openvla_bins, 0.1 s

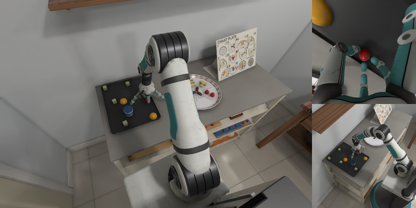R -57 -39 1001, 0 61 79, -17 -78 60, 41, tips 0 -29 146, 112 -36 129, 16 23 147, -17 23 147, -110 -36 132. Base. Camera 1639, 0 -61 -79

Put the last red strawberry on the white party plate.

128 129 129 128 128 128 53 128 129 128 128 128 128 127 127 128 129 127 128 128 128 128 128 128 128
